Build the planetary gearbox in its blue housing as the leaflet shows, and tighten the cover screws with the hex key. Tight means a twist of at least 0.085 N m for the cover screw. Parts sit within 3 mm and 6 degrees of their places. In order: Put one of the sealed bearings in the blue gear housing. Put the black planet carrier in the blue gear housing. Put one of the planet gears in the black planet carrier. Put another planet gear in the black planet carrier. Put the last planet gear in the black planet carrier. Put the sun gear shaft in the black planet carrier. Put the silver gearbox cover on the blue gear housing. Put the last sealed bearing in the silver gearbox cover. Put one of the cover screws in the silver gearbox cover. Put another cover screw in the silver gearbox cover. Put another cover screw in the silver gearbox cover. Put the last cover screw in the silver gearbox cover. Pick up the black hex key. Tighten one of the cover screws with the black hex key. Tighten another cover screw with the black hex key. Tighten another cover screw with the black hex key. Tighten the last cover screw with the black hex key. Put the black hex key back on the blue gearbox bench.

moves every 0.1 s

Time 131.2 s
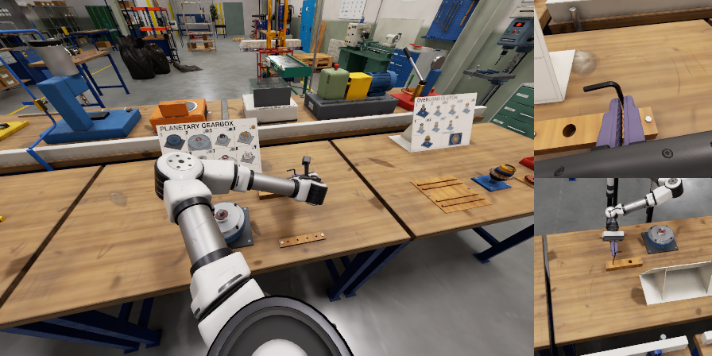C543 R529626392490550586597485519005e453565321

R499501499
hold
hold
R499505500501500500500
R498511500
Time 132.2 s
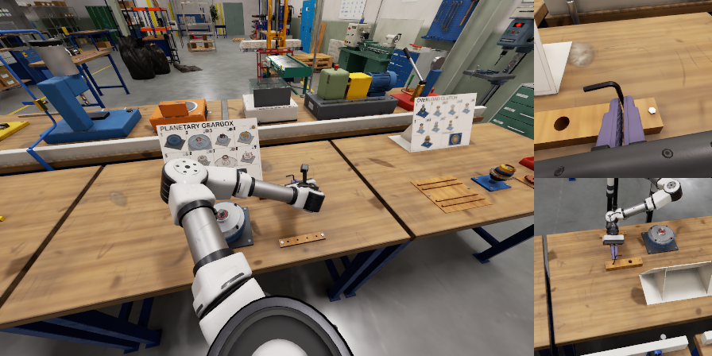C542 R529634392490549587597485519005e454570323

R500508500
R500504500
hold
hold
R500501500500500500517
R500500500
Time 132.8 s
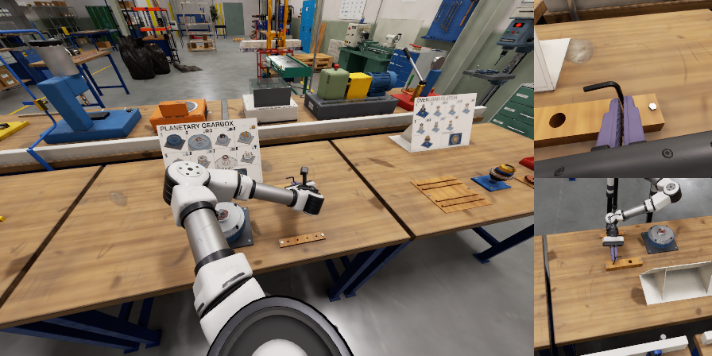C542 R529637392490549587597485519005e455572323

hold
hold
hold
hold
R501496493
R501492487499499499500
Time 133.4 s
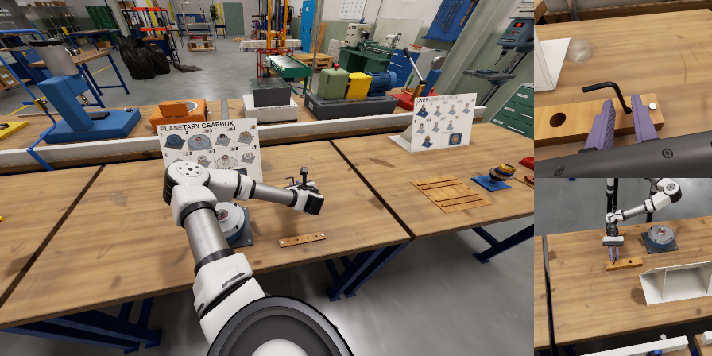C542 R529636391490549587597485519022e454571323

R501490487493490492500e500498500
R501491491487480485500e503505503
R501491494483475481500e504510504
R500490496483475481500e503512503
R500488497483475481500e503511503
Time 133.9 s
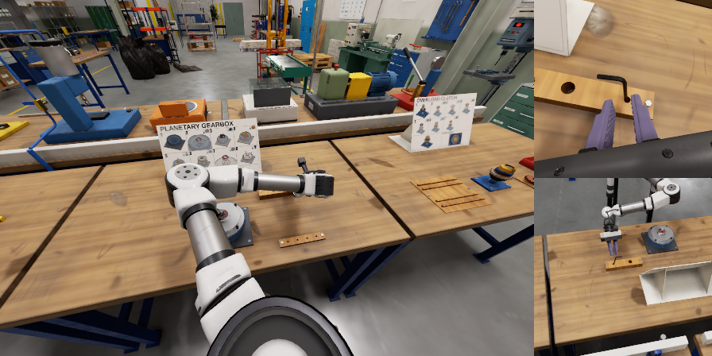C542 R530631387480569569580470552022e455574324

R500488498483474481500
R499488501483474480500
R499489502483475480500
R498490504483475481500
R498491506483475481500
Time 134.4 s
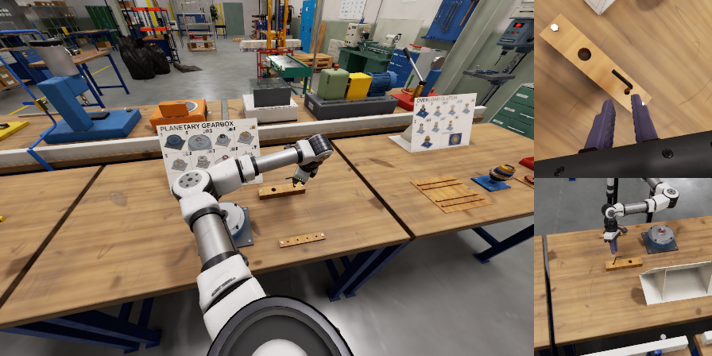C542 R530625387486592536535471589022e458581326

R497495509483475481500
R495499511484475481500
R495502511484475481500
R496503510484476482500
R498502506490485488500
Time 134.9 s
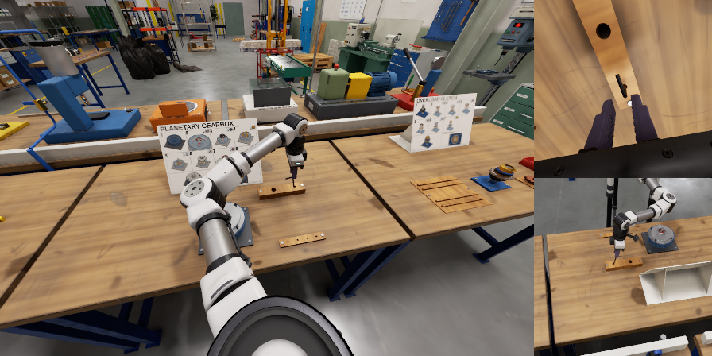C542 R528624392510599505486496599022e460588326

hold
R500500500500499500500
hold
hold
R500502501500499499500
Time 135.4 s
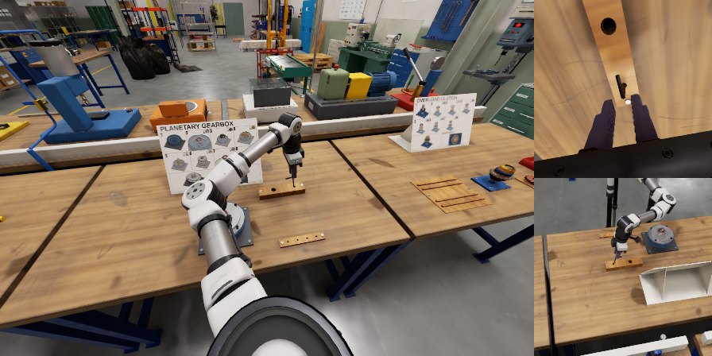C542 R528624392514599503480500598022e460589326

R501505501501498497500
R502516501
R504526500
R506532500
R506530501500500500478
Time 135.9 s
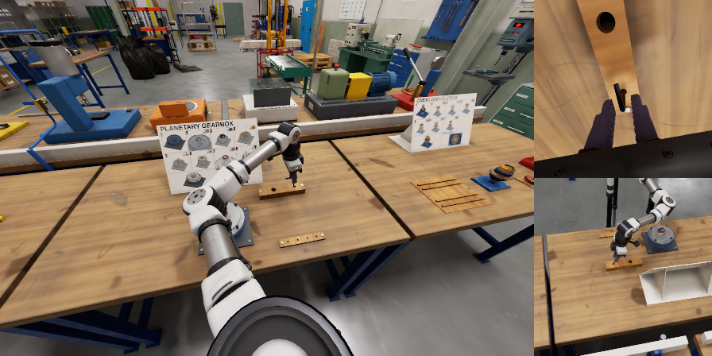C542 R529634393517599504478500598022e460595325

R504519501
R501508500
hold
R500500500
hold
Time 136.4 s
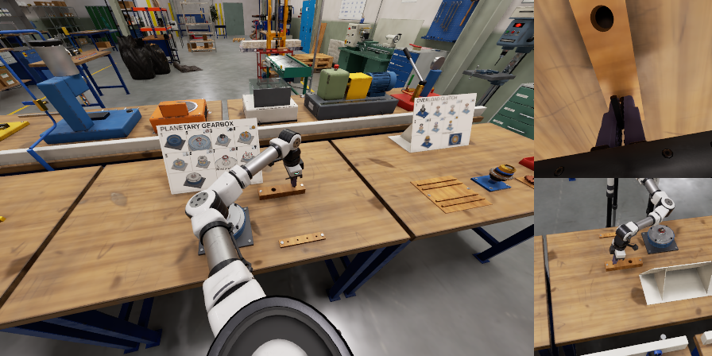C542 R530639393517599504478500598005e460597325

hold
hold
hold
R499489500
R498478500
R497472500
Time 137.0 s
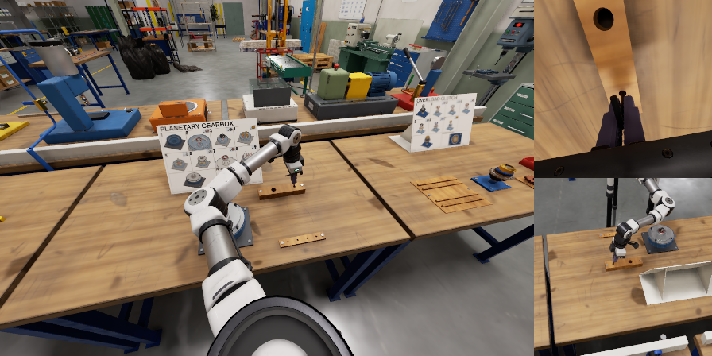C542 R529633393517599504478500598005e460595325

R495472498
R484472491499501502500
R471472483499501503500
R457476475499501504500e465482479
R449482469499500504500e456472470
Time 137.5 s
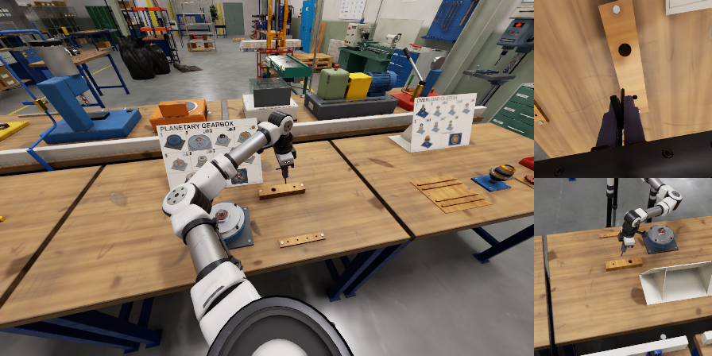C542 R516620385512599503479499598005e451587321

R445487466499500504500e454470464
R445488465498501504500e457471460
R445489465498501504500e462475458
R444488466499501504500e465477455
R444491466499501505500e469473452
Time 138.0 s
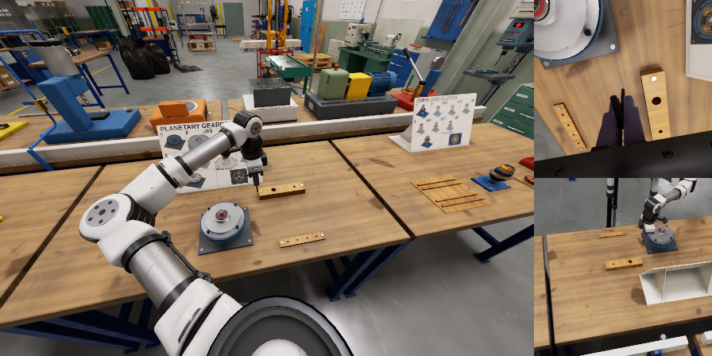C542 R487614367505600502480499598005e430574300

R446494467499501505500e473478453
R458505473
R472514482499500502500
R487514492
R496507498499500501500
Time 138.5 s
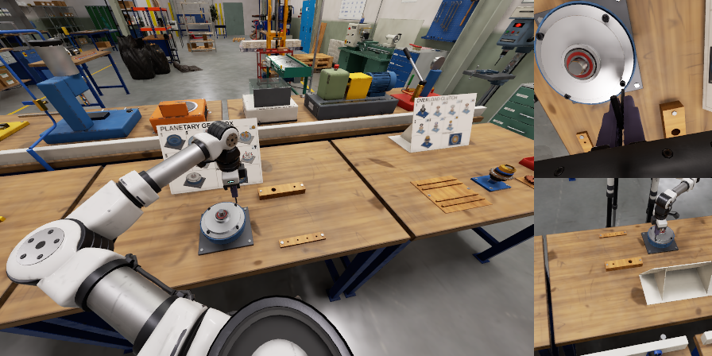C542 R472617357500600500481500598005e421570283

R500502500
hold
hold
R497502500500501500500
R495504500500502500500
R496504500
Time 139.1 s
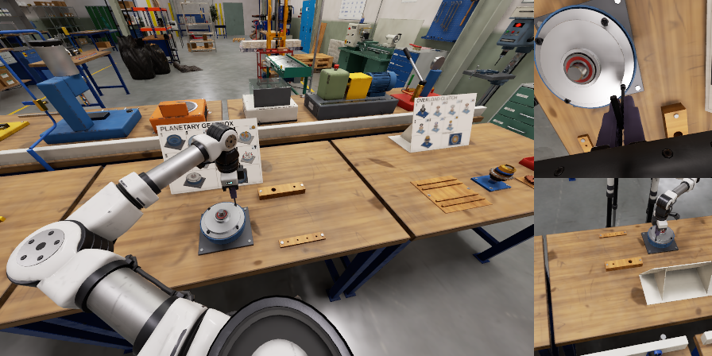C542 R470619357500600500483500598005e420571282

R499504500
R500504500
R500504500
hold
hold
hold
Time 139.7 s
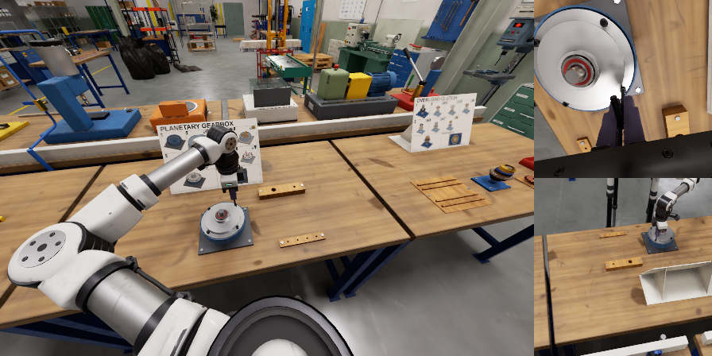C542 R470620357500600500483500598005e420572282

R500500500500525500500
R500500500501550500500
R500500500501561500500
R500500500501561500500
R500500500500562500500e500508502
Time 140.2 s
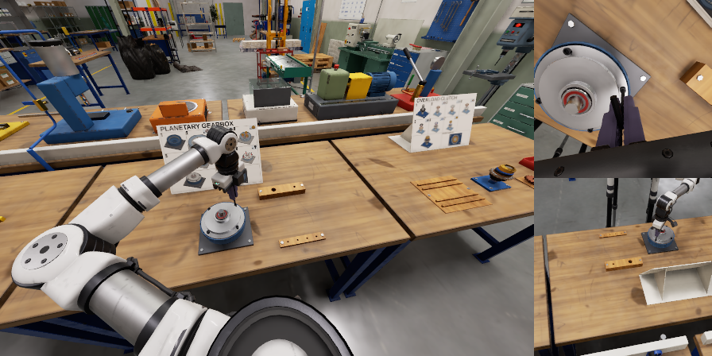C542 R470620357500600500557500582005e420573282

R500500500500562500500
R500500500501562500500
R500500500501562500500
R500500500500562500500
R500500500500562500500e500497500
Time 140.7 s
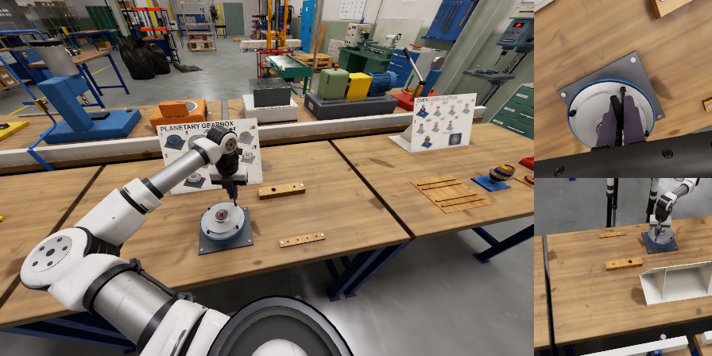C542 R470620357500600500599500486005e420576283

R500500500500563500500e500491499
R500500500501563500500
R500500500500562500500
R500500500500562500500
R500500500500562500500
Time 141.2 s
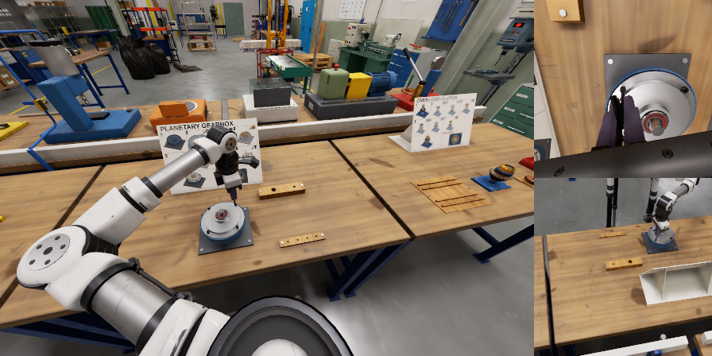C542 R470620357500600500530500405005e420575282

R500500500500562500500
R500500500500562500500
R500500500500562500500
R500500500500562500500e499491499
R500500500500563500500
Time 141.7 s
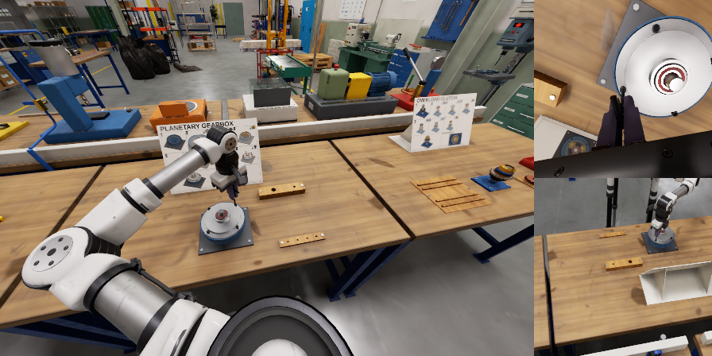C542 R470620357500600500428500430005e420575283

R500500500500563500500
R500500500500562500500
R500500500500562500500
R500500500501558500500
R500500500501537500500
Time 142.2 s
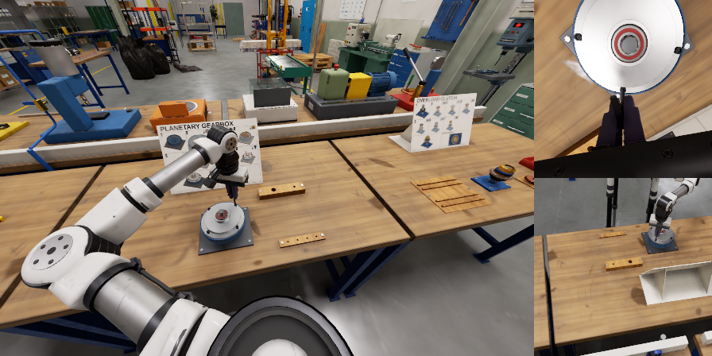C542 R470620357500600500405500532005e420576283

R500500500500515500500
hold
hold
R500491500500485500500
R500484500500469500500
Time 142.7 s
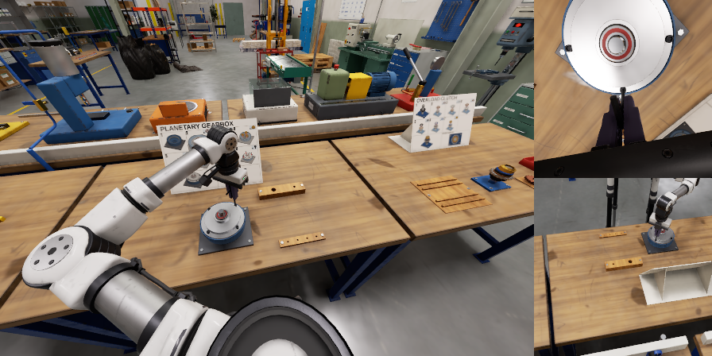C542 R470619357500600500408500538005e420575283

R500486500500454500500
R500496499500445500500
R500501500499439500500
R500501500499438500500
R500500500500438500500
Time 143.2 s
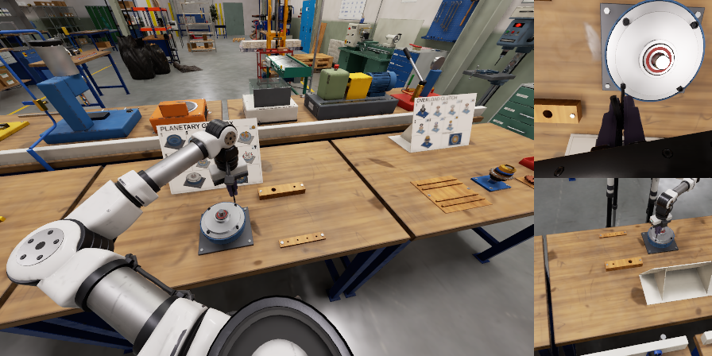C542 R470616357500600499416500445005e421570283

R500500500500438500500
R500501500500438500500
R500501500500437500500
R500500500500437500500
R500500500500438499500
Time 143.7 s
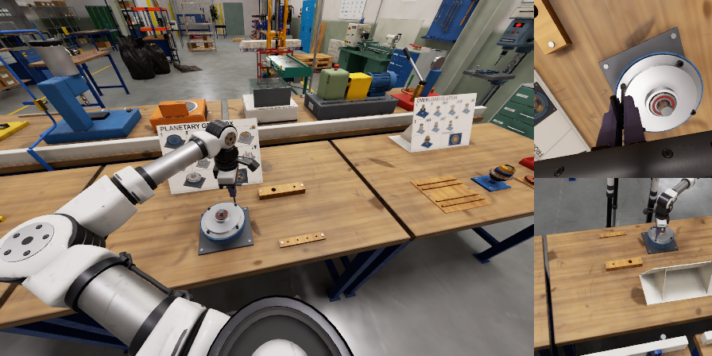C542 R470616357500600500513500401005e421565281

R500501500500438500500
R500501500500438500500e501491498
R500500500500438500500
R500500500500437500500
R500500499499437500500
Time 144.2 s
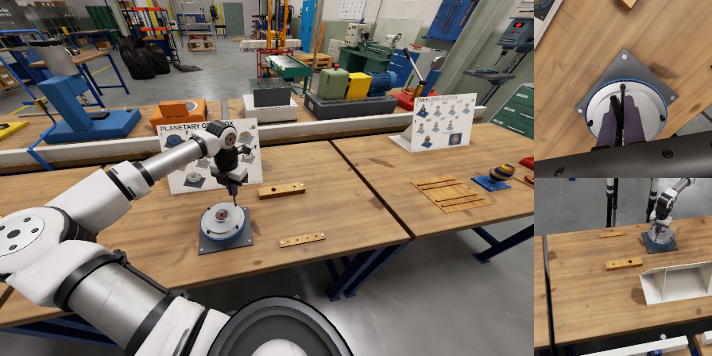C542 R470617357500600500595500468005e422559281

R500500500500438500500
R500501500500438500500
R500501500500438500500
R500500500500438500500
R500500500499437500500
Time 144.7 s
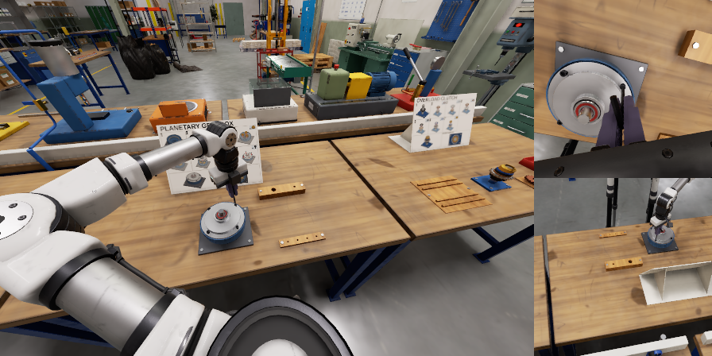C542 R470617357500600501571500571005e424551280

R500500500499437500500e500498500
R500502500500441500500e498505501
R500507500500455500500
R500511500500472500500
R501509500500487500500
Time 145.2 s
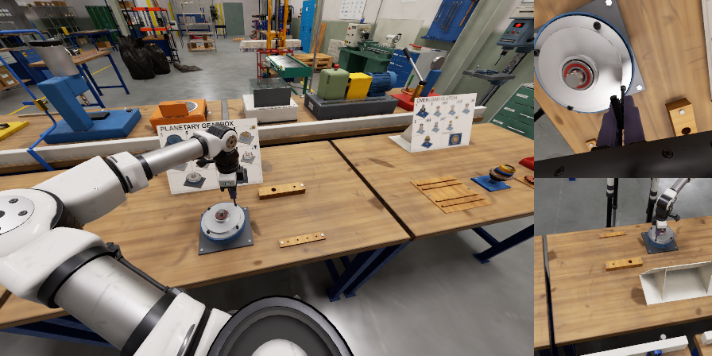C542 R470619357500600500490500600005e424550280

hold
hold
R500501500500525499500
R500501500500549499500
R500501500500560500500
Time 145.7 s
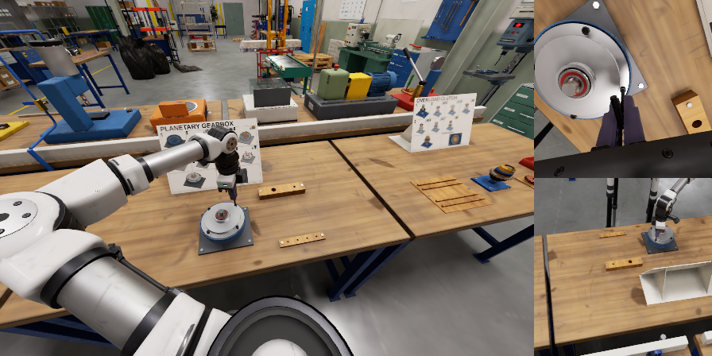C542 R470620357500600500519500598005e423552280

R500501500500561500500e495518501
R500501500500562500500
R500501500500562499500
R500501500501561499500
R500501500501561499500
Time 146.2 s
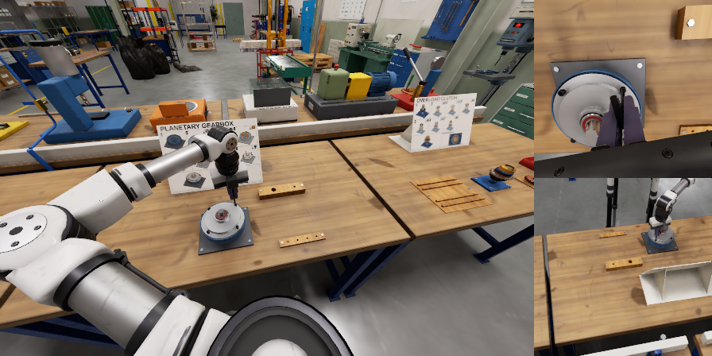C542 R470620357500600500596500528005e422560281

R500501500500561500500
R500501500500561500500
R500501500500561500500
R500501500500561499500
R500501500500561499500
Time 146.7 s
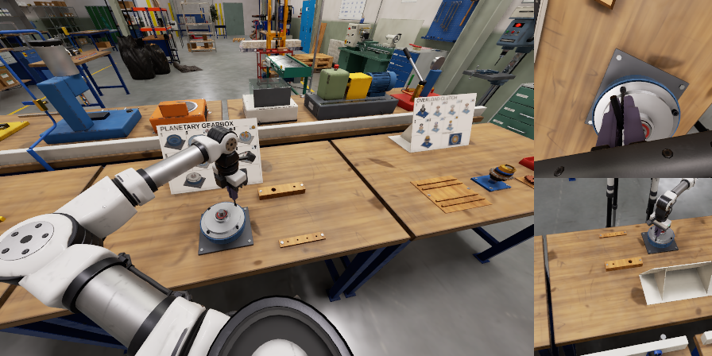C542 R470620357500600500569500427005e421565281

R500501500500561500500e499513502
R501501500500562500500
R500501500500562500500
R500501500500561499500
R500501500500561499500
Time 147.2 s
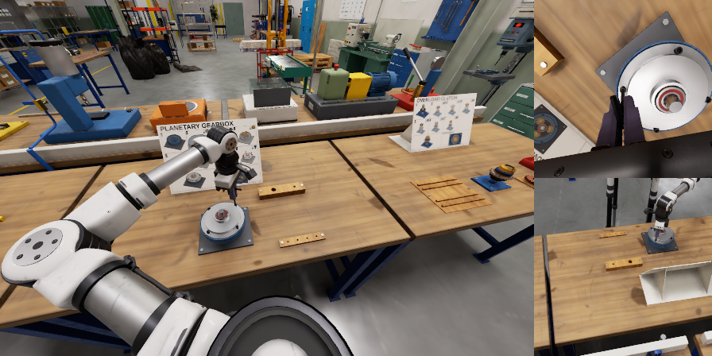C542 R470620357500600500466500406005e420570282

R501501500500561500500
R501501500500561500500
R500501500500561500500
R500501500500561500500
R500501500500561500500
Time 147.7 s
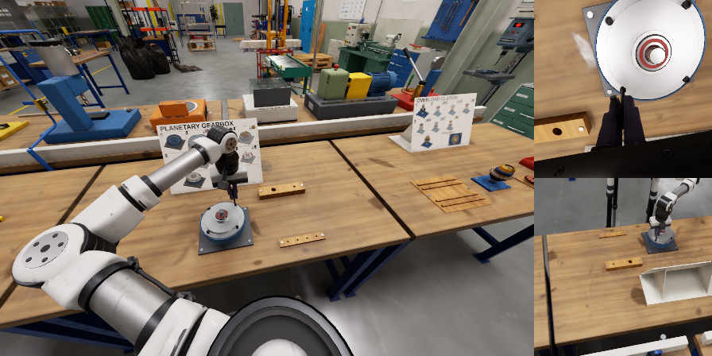C542 R470620357500600500401500487005e420573283

R500501500500558500500
R500501500500537500500
R500501500500515500500
hold
hold
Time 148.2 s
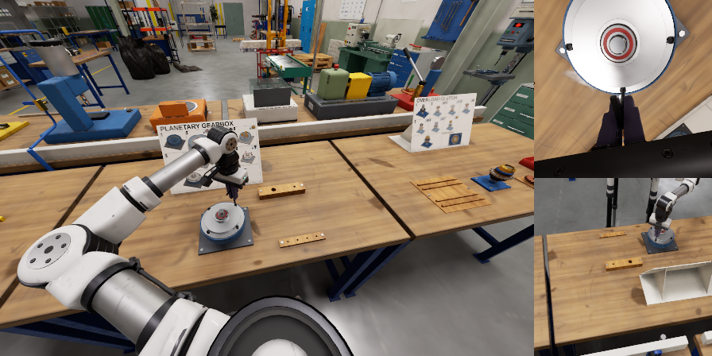C542 R470620357500600500409500541005e420574283

R500492500500485500500
R500484500500469500500e500492500
R500486500500453500500
R500495500500444500500
R500500500499439500500
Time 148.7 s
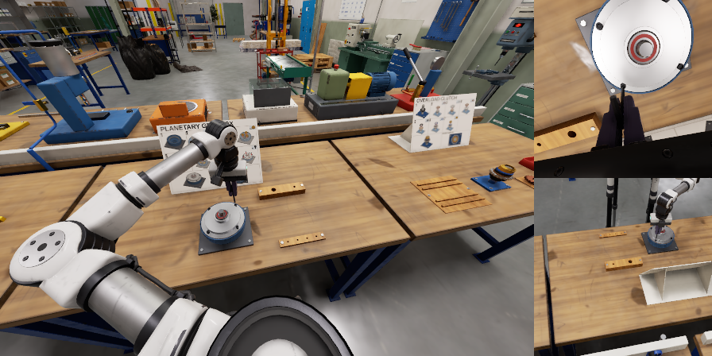C542 R470616357500600500402500482005e420571283

R500500500499438500500
R500500500500438500500
R500501500500438500500
R500501500500437500500
R500500500500437500500
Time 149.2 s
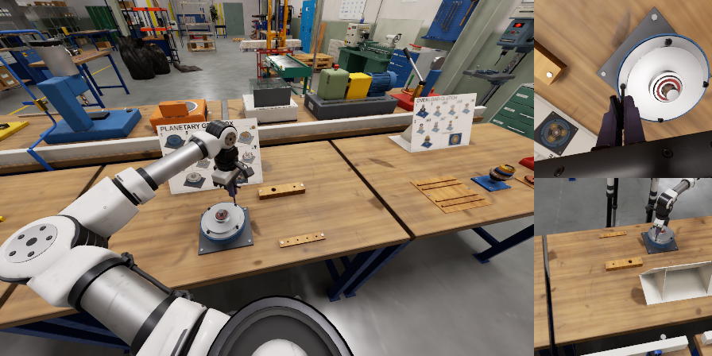C542 R470617357500600500473500404005e421566282

R500500500500438500500
R500501499500438500500
R500501500500438500500
R500500500500438500500
R500500500500437499500
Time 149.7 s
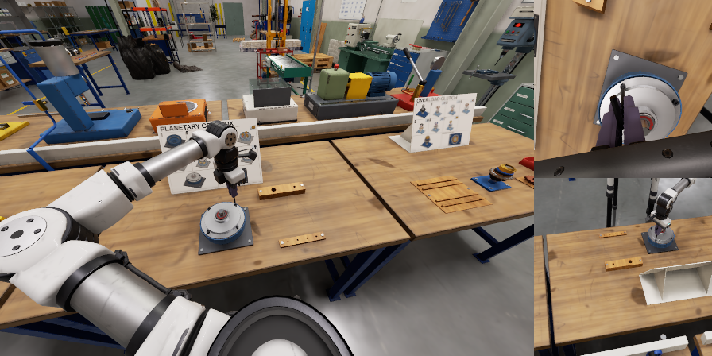C542 R470617357500600500574500433005e421560281

R500501500500437500500
R500501500500438500500e502489499
R500500500499438500500
R500500500500438500500
R500500500500438500500
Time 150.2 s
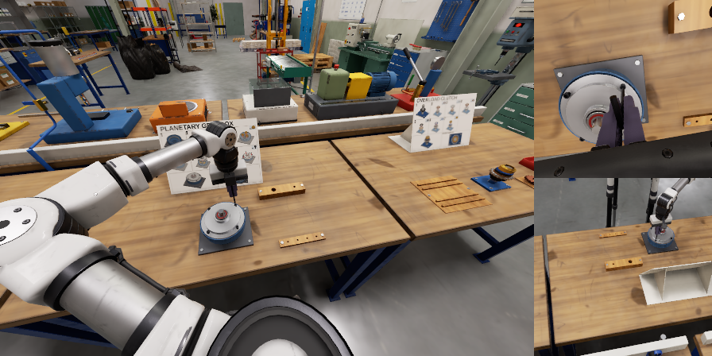C542 R470617357500600500593500538005e423553280

R500501499500437500500
R500500500499437500500e501497500
R500501500499438500500e499502501
R501502501500441500500
R500507500500455500500
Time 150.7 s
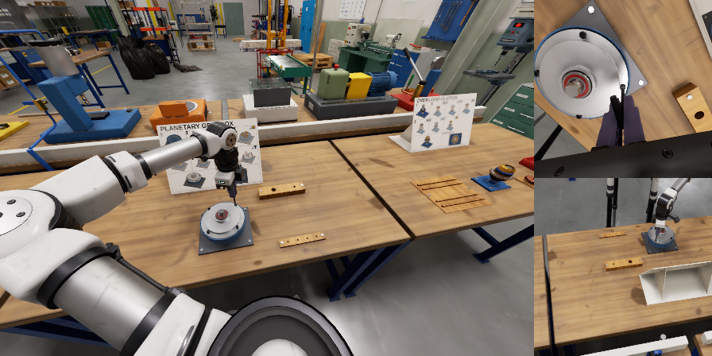C542 R470618357500600500508500600005e424549280

R500511499500472500500
R500509499499487500500
hold
hold
hold
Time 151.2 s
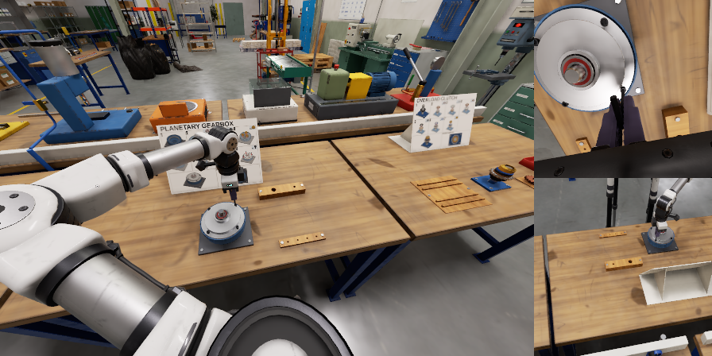C542 R470620357499600500482500598005e425548280

R500501500500525500500
R500501500500549500500
R500501500500561499500
R500501500500562499500e493520499
R500501500500562499500
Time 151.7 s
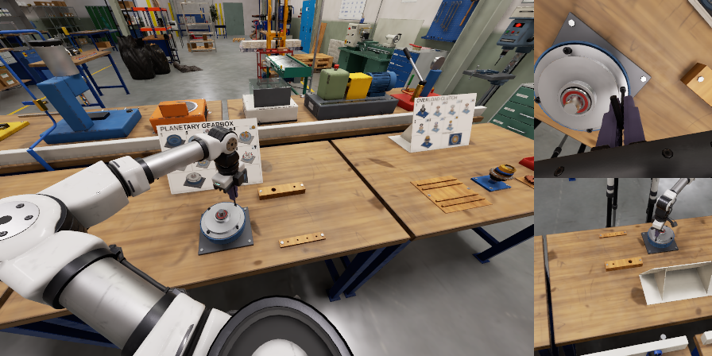C542 R470621357500600500556500583005e423554280

R500501500500562500500
R500501500500562500500
R500501500500562499500
R500501500500562499500
R500501500500562499500
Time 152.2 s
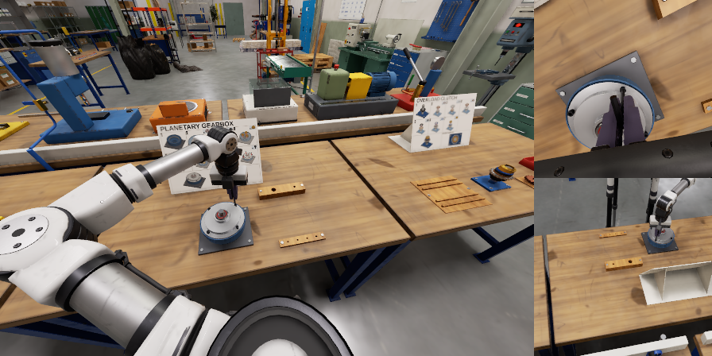C542 R470621357500600500599500488005e421561281

R501501500501562500500
R500501500500562500500
R500501500500562499500
R500501500500562499500e498515501
R500501500500562499500
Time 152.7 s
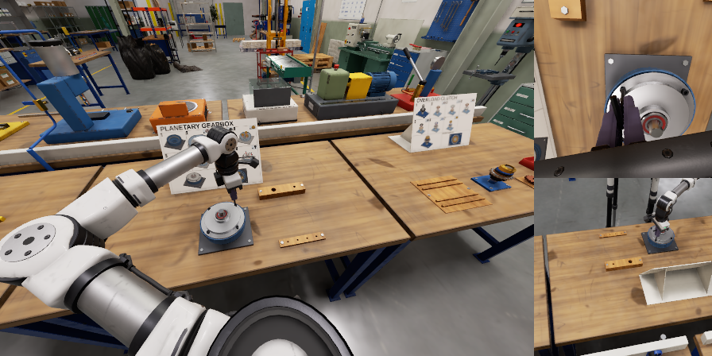C542 R470621357500600500534500406005e420567281

R501501500500562500500
R501501500500562500500
R501501500500562500500
R500501500500562499500
R500501500500562499500
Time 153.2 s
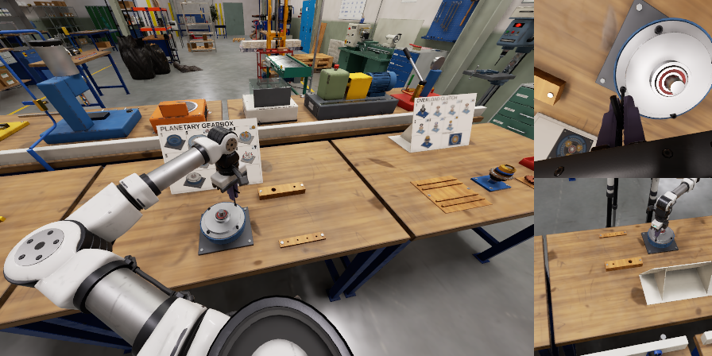C542 R470621357500600500431500427005e420571282

R500501500500562500500
R501501500500562500500
R501501500500562500500
R500501500500558500500
R500501500500538500500
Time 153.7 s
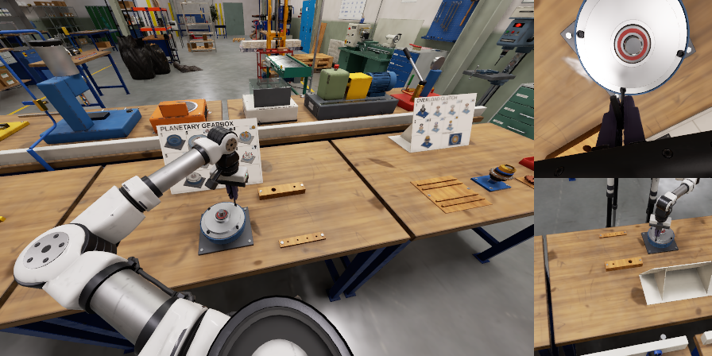C542 R470621357500600500404500527005e420574283

hold
R500501500500503500500
hold
hold
R500492500500485500500e500498501
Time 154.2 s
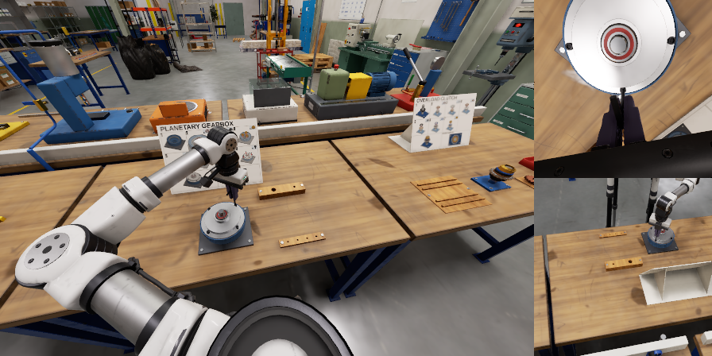C542 R470621357500600500408500540005e420574283

R500484500499469500500
R500486500499453500500
R500494500500444500500
R500500500500439500500
R500501500500438500500
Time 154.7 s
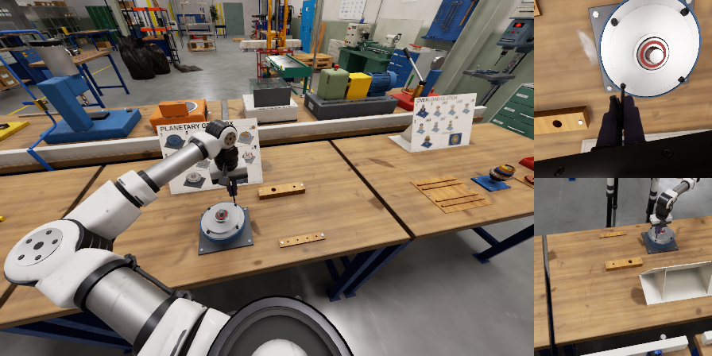C542 R470616357500600500408500460005e421570282

R500501500500438500500
R500501500500438500500
R500500500500437500500
R500500500500437499500
R500500499500438499500
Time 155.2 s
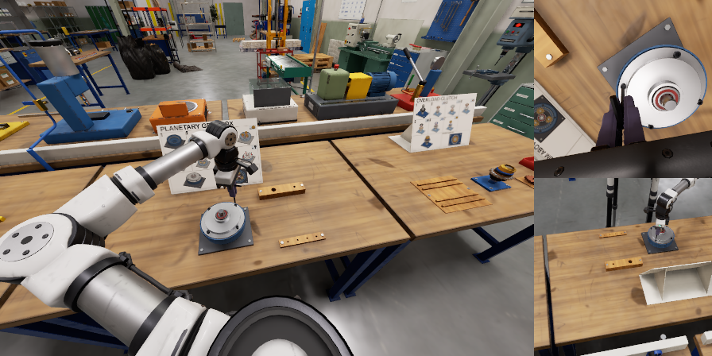C542 R470617357500600500496500400005e421564281

R500501500499438500500
R500501500499438500500
R500500500500438500500
R500500500500437500500
R500500500500437500500
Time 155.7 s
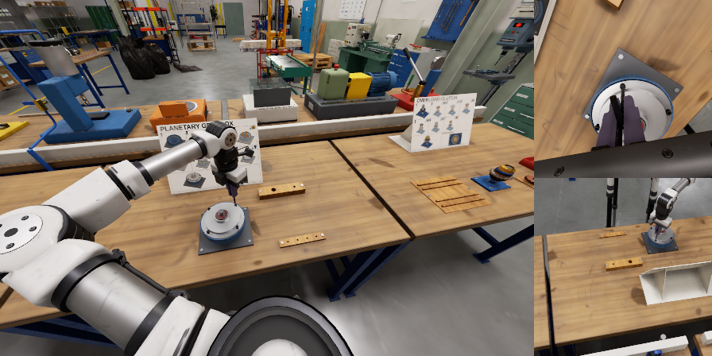C542 R470617357500600500588500453005e422558280

R500501500499438500500
R500501500500438500500e503488499
R500500500500438500500
R500500500500438500500
R500500500499437500500e503491500
